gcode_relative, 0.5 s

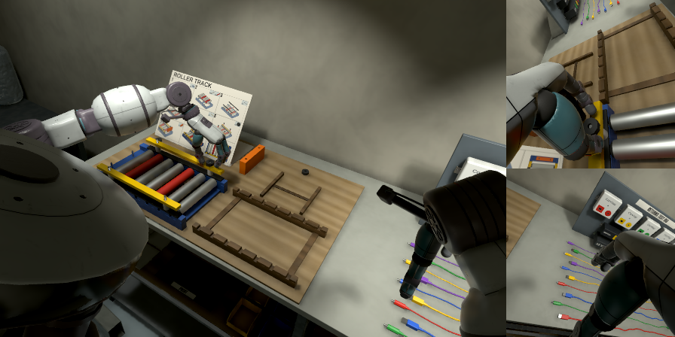R 635 -256 320, 0 0 -100, 100 0 0, 119, tips 21 -14 152, 30 130 154, 6 130 155. L 709 474 127, -1 0 -100, -54 84 0, 37, tips 21 -29 153, 30 -86 154, 6 -85 154. Base. Camera 128 -288 795, 59 55 -59, 72 -70 6

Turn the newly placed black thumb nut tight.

T2 G91 G1 X27.1 Y-5.5 Z-0.4 A0.0 B0.0 C0.0 S34.7
T2 M100 (thumb) 0.1 -1.5 0.3
